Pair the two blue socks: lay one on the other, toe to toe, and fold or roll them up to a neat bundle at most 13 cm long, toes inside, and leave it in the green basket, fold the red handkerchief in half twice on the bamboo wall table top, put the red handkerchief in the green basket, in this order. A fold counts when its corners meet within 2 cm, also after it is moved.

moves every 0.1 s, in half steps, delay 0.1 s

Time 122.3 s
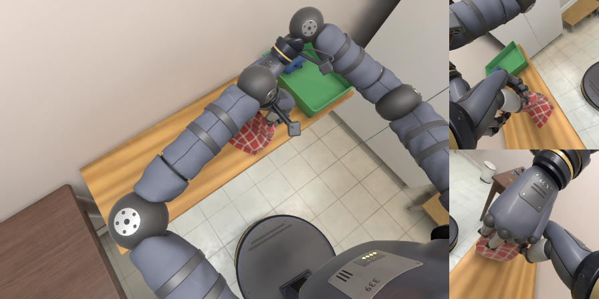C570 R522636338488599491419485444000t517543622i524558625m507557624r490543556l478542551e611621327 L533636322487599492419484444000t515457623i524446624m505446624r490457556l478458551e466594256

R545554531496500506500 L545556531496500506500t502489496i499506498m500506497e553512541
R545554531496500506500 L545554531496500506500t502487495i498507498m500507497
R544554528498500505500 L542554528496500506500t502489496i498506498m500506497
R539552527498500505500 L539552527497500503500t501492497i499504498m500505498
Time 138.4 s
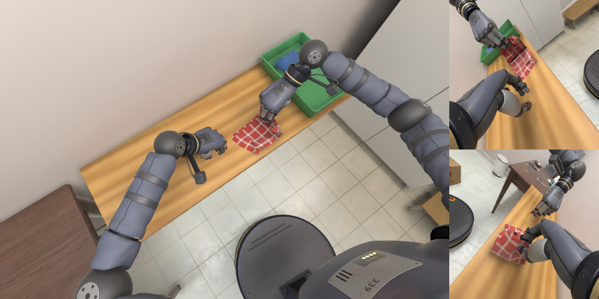C570 R538661339494600495421493439000t516543622i524555624m506553624r490543556l478542551e625632323 L491668310500600500418500443020t515470624i523436626m506436625r490460566l479461560e445613224

hold
L504500500500498500500
L526502505495492504500
L551504509492488507500
L574506513490482513500
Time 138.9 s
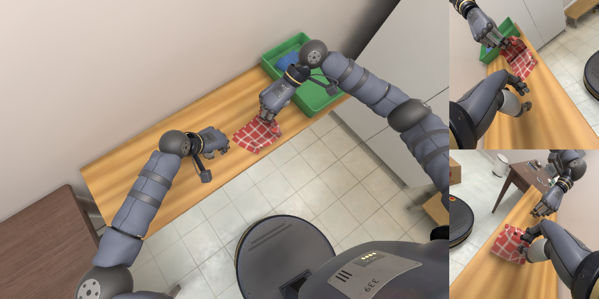C570 R537661339495600495421493439000t516543622i524555624m506553624r490543556l478542551e624632323 L494669310498600498420497440020t515470624i523436626m506436625r490460566l479461560e446613225

L586508515488478513500e528478564
L588508514486478514500
L581508514488478513500
L563510511491484510500
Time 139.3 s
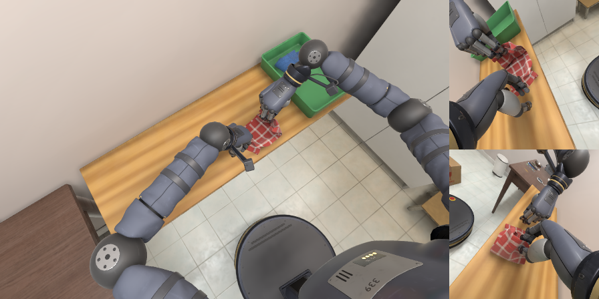C570 R538661339495600495421493439000t516543622i524555624m506553624r490543556l478542551e624632323 L512671313489599487431483429020t515470624i523436626m506436625r490460566l479461560e452609238

L540512508494490507500
L522518506
L513524506
L511528506
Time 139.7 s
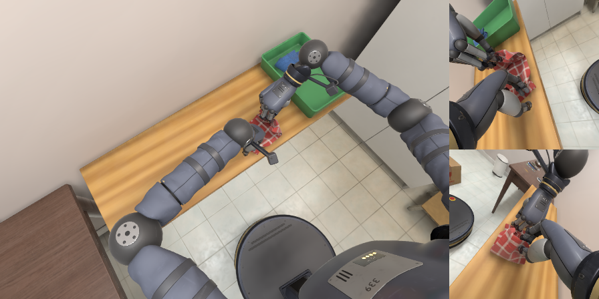C570 R538661339495600495421493439000t516543622i524555624m506553624r490543556l478542551e624632323 L520674315485597483437477426020t515470624i523436626m506436625r490460566l479461560e458609247

L511528506
L506516504
hold
Li501498500
